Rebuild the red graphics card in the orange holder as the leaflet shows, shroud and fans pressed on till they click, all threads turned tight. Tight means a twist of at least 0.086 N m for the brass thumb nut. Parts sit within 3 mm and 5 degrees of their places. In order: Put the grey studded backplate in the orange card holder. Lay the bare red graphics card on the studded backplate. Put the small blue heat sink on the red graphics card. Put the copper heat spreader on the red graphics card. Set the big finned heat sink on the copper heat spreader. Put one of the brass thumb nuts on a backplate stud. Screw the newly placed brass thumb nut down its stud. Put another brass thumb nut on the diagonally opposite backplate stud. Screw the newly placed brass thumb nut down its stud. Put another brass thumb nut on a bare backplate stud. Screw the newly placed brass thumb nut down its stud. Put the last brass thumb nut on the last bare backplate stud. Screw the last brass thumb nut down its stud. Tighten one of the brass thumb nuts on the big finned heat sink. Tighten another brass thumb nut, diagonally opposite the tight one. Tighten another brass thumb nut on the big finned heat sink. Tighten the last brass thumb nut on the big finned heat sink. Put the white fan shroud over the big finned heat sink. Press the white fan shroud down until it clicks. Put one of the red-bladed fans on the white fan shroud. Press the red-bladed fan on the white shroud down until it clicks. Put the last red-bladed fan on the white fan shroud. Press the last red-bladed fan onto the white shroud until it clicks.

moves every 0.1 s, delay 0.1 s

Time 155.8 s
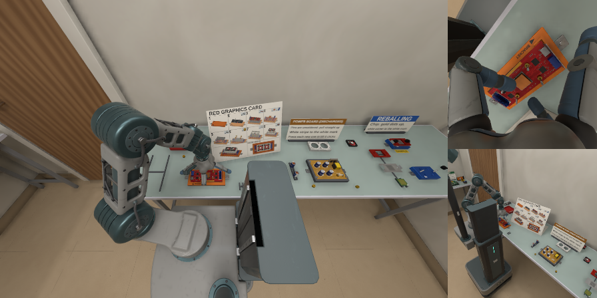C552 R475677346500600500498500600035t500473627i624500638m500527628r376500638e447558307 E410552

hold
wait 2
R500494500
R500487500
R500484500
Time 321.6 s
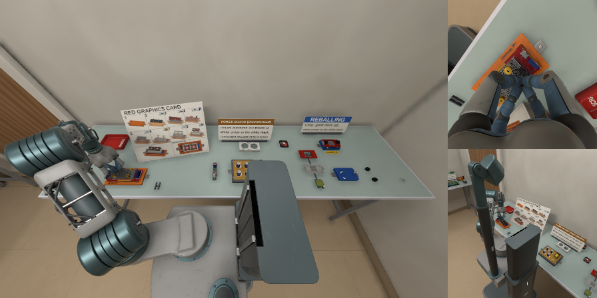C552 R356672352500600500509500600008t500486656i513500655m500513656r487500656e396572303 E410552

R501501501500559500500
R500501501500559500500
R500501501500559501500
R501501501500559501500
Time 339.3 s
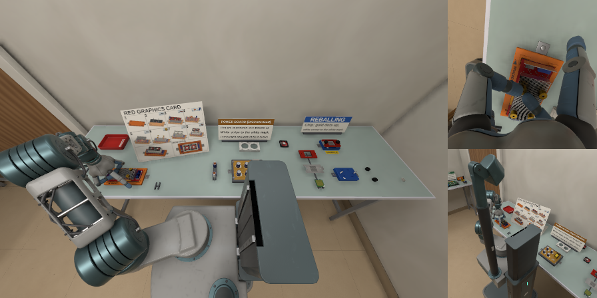C552 R356679342500600500549500587006t500488628i609500650m500513628r391500650e395572297 E410552

Ri497500502r504500502
Ri500500499
Ri501500499r503500501
Ri499500500r504500502
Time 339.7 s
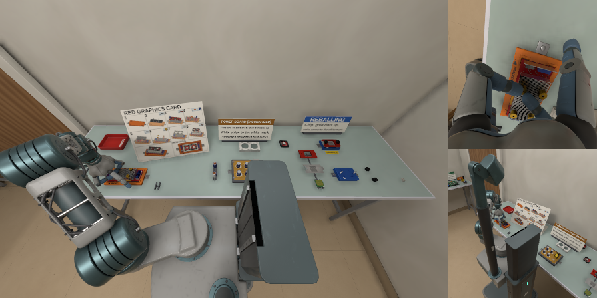C552 R356679342500600500549500587006t500488628i605500653m500513628r396500653e395572297 E410552

Ri496500502r505500502
hold
Ri495500502r503500501
hold
Ri496500502
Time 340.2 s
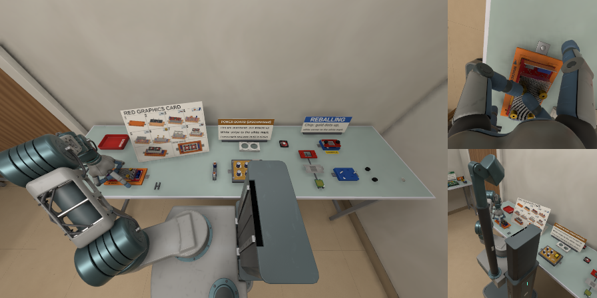C552 R356679342500600500549500587006t500488628i600500654m500513628r402500655e395572297 E410552

hold
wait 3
R500500500500507500500
R500500500500514500500
R500500500500518500500
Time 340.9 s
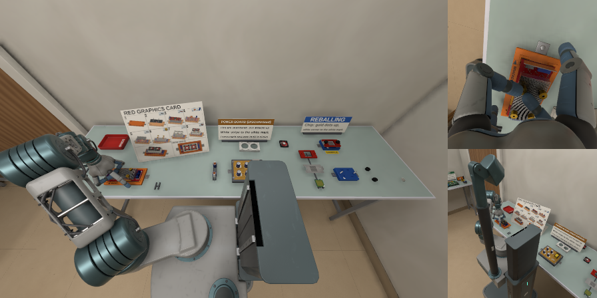C552 R356679342500600500551500586006t500488628i597500656m500513628r403500656e395572297 E410552

R500500500500518500500
R500500500500518500500
R500500500500518500500
R501500500500518500500
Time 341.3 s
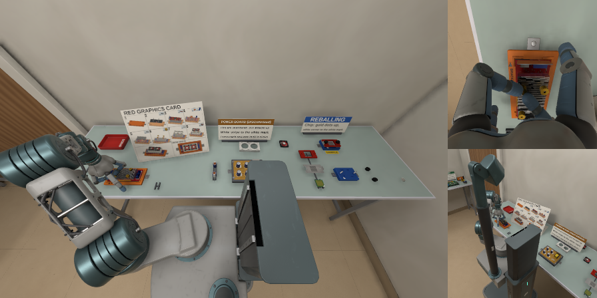C552 R356679342500600500572500570006t500488628i597500656m500513628r403500656e395573297 E410552

R501500500500517500500
R501500500500517500500
R501500500500518500500
R501500500500518500500
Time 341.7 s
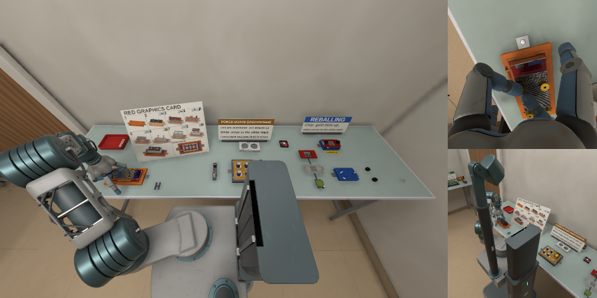C552 R356679342500600500587500549006t500488628i597500656m500513628r403500656e395573297 E410552

R501500500500518500500
R501500500500518500500
R501500500500518500500
R501500500500518500500
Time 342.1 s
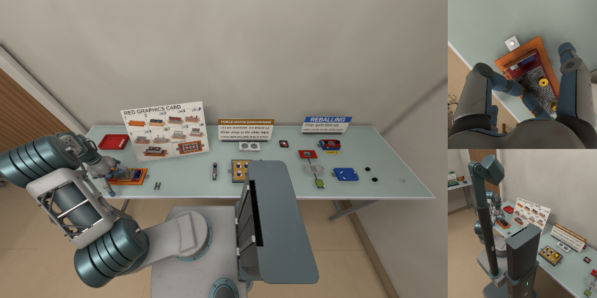C552 R356679342501600500597499525006t500488628i597500656m500513628r403500656e395573297 E410552

R501500500500518500500
R501500500500518500500
R501500500500517500500
R501500500500511501500
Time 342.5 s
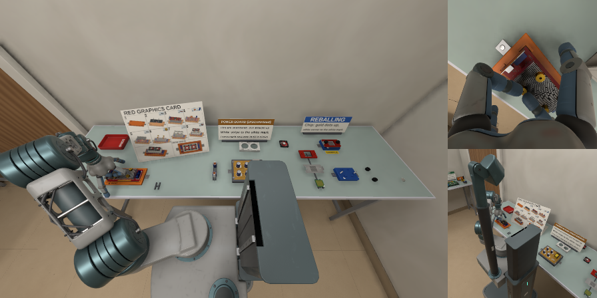C552 R356679342501600500600499500006t500488628i597500656m500513628r403500656e395573297 E410552

hold
hold
hold
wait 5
R501500500500507500500
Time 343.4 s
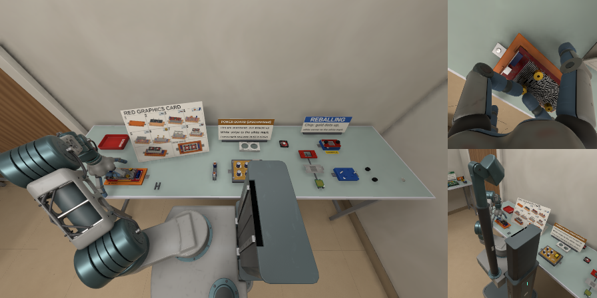C552 R356679342500600500600500490006t500488628i597500656m500513628r403500656e395573297 E410552

R501500500500515500500
R501500500500519500500
R501500500500519500500e502504496
R501500500500519500500
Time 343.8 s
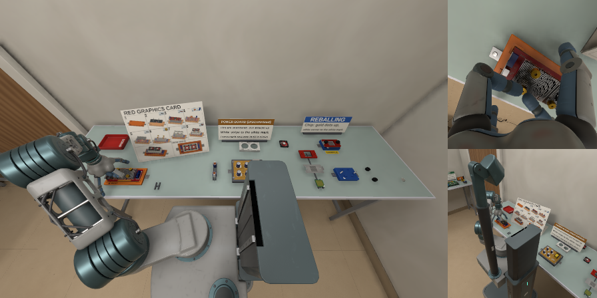C552 R356679342500600500596500474006t500488628i597500656m500513628r403500656e395573297 E410552

R501500500500518500500
R501500500500512500500
hold
hold
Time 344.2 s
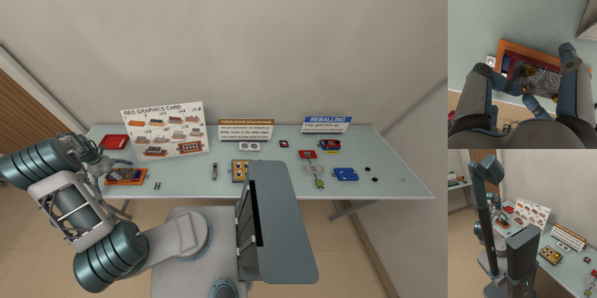C552 R356679342500600500588500453006t500488628i597500656m500513628r403500656e396574296 E410552

Rt500511489m500483482
Rt500504497m500494495
Rt500499500m500501500
Rt500496500m500504500
Rt500494500m500506500
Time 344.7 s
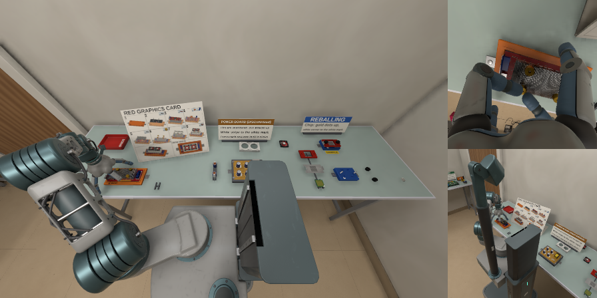C552 R356679342500600500588500452006t500488628i597500656m500513628r403500656e396574296 E410552

Rt500492500i513500493m500507500r488500494
Rt500495500i515500491r482500490
Rt500498499i515500491r485500491
Ri514500490r486500490
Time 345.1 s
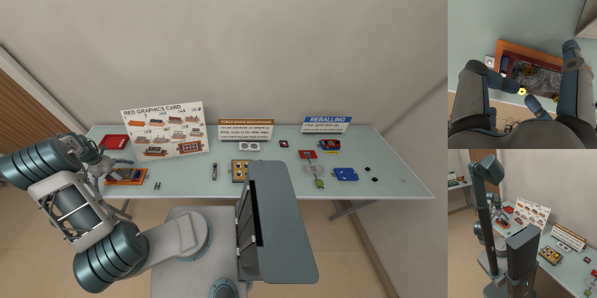C552 R356679342500600500587500452021t500480628i606500651m500519628r394500651e396574296 E410552

Ri512500491r489500491
R500498500i510500492r491500493
R500491500500498500500
R501482501500494500500r497500498
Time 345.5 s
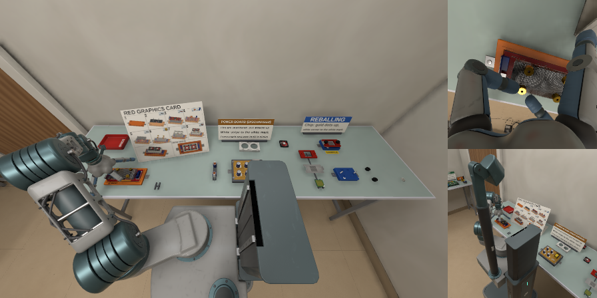C552 R356679342500600500588500452022t500480627i621500641m500520628r379500641e396574296 E410552

R504475503500479500500
R508471505500463500500
R511469506499453501500
R512469506499449501500
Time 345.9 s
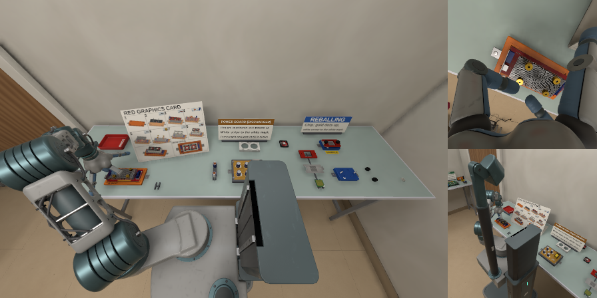C552 R357669343500600500598500479022t500480627i624500639m500520628r376500638e399569294 E410552

R511473506500448501500
R510478506500448501500
R511486506500448501500
R511493507500448501500
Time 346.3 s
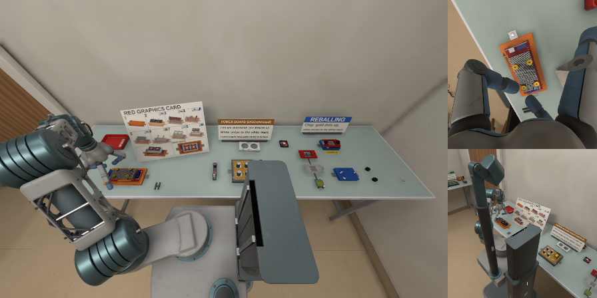C552 R362658345498600499586502551022t500480627i624500639m500520628r376500638e403564293 E410552

R511502507500449502500
R511510506500449502500e504503506
R512519507501449502500
R511525506501448502500
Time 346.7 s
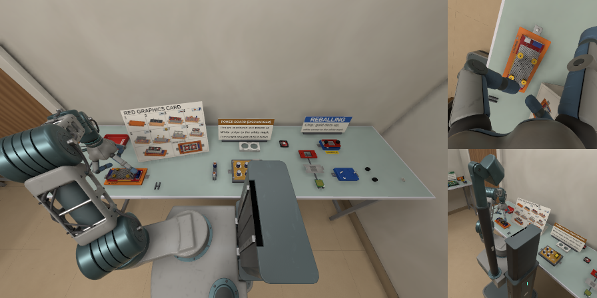C552 R367658348497600497529503596022t500480627i624500639m500520628r376500638e406563295 E410552

R511529507501448502500
R511530507501450502500
R509529505501459502500
R507526503501469502500
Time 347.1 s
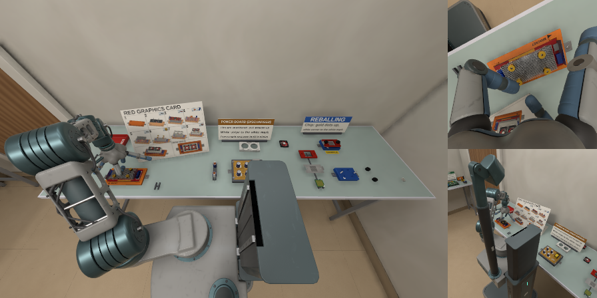C552 R371669350496600496456502590022t500480627i624500639m500520628r376500638e406566301 E410552

R504520502501483501500
R502514500501494500500
R500507500
hold
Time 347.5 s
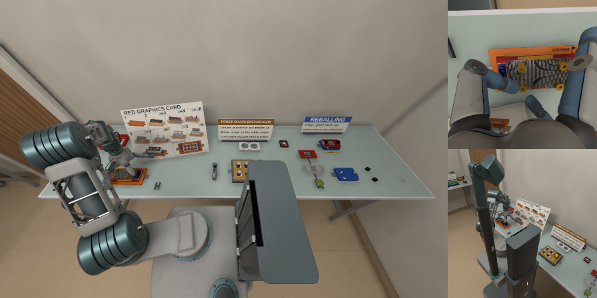C552 R373678352496600496432500573022t500480627i624500639m500520628r376500638e405569305 E410552

hold
hold
Rt500505500m500495500
hold
Rt500505500m500495500
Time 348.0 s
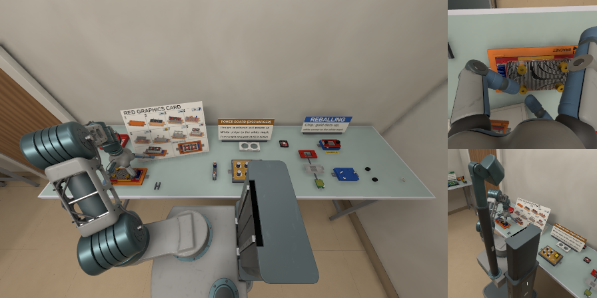C552 R373679352496600496432500573017t500482627i624500639m500518628r376500638e405569305 E410552

Rt500505500m500495500
Rt500505500m500495500
Rt500505500m500495500
Rt500500499m500499499
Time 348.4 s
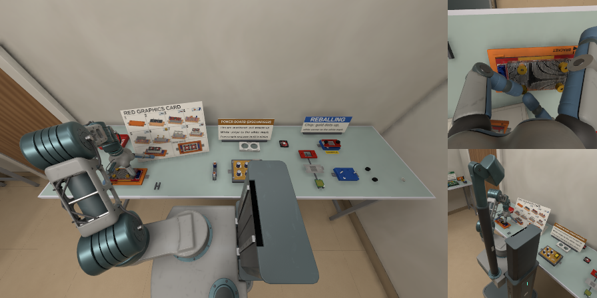C552 R373678352496600496432500573007t500488628i624500639m500513629r376500638e405569305 E410552

Rt500505494i499500501m500491491r502500501
Rt500510488i496500504m500484481r505500504
Rt500514484i493500506m500479475r507500506
Rt500514485i493500506r507500505
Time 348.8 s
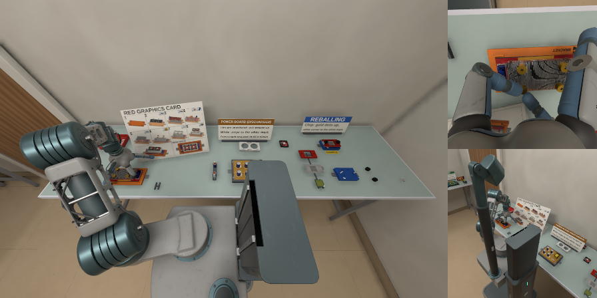C552 R373679352496600496432500573007t500487628i622500640m500513628r379500641e405569305 E410552

Ri493500506r507500505
Ri493500505r507500505
Ri494500504r507500505
Ri495500504r507500505
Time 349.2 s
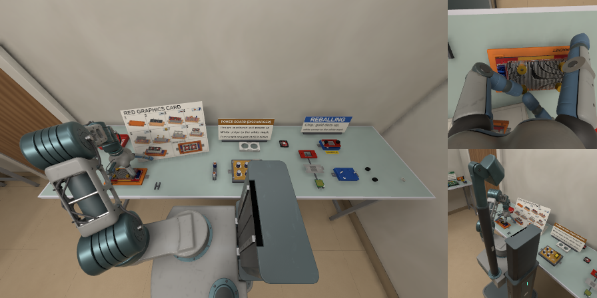C552 R373679352496600496432500573007t500487628i613500647m500513628r387500647e405569305 E410552

Ri493500504r507500504
Ri494500504r507500504
Ri497500502r508500504
Ri496500502r507500504
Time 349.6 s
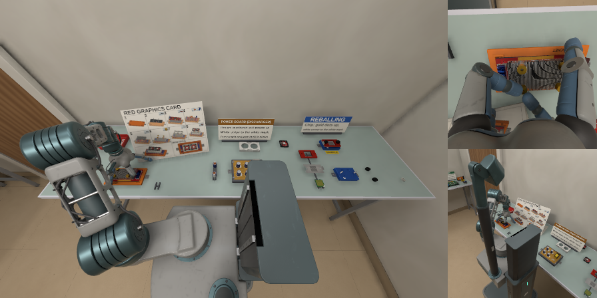C552 R373679352496600496432500573007t500487628i606500652m500513628r396500652e405569305 E410552

Ri498500501r506500503
hold
Ri498500501
hold
hold
Ri498500501
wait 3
Ri498500501
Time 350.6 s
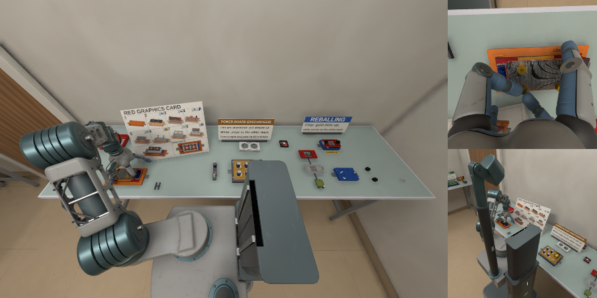C552 R373679352496600496432500573007t500487628i600500655m500513628r402500655e405569305 E410552

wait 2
Rt500514486i513500491r484500490
Ri517500489r480500488
Ri517500488r481500487
Ri517500487r483500486
Ri512500490
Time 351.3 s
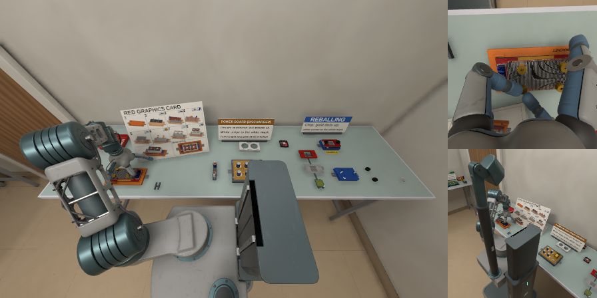C552 R373679352496600496432500573007t500487628i614500646m500513628r385500645e405569305 E410552

hold
hold
hold
hold
R500500500500507500500
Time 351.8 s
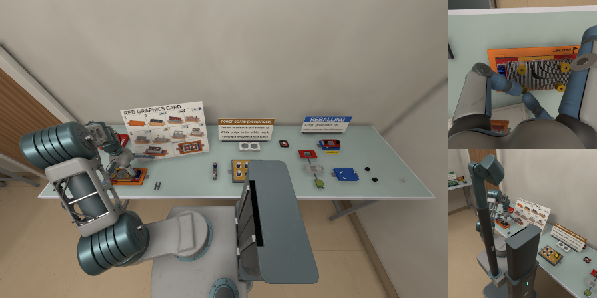C552 R373679352496600496432500573007t500487628i626500636m500513628r378500639e405569305 E410552

R500500500500514500500
R500500500500518500500
R500500500500518500500
R500500500500518500500
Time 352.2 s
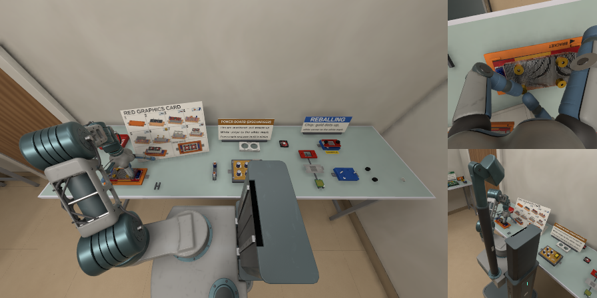C552 R373679352495600497445500583007t500487628i626500636m500513628r378500639e405569305 E410552

R500500500500518500500e501503496
R500500500500518500500
R500500500500517500500
R500500501500517500500
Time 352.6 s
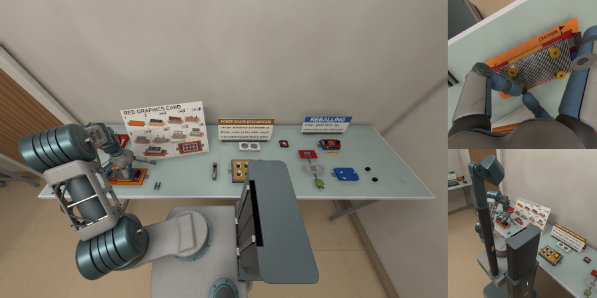C552 R373678352494600498468500595007t500487628i626500636m500513628r378500639e405569303 E410552

R500500501500518500500
R500500500500518500500
R500500500500518500500
R500500500500517500500
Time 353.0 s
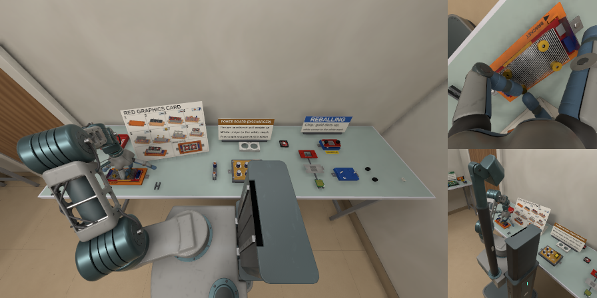C552 R373678352494600500493500600007t500487628i626500636m500513628r378500639e405569303 E410552

R500500501500517500500
R500500501500518500500
R500500501500518500500
R500500501500518500500
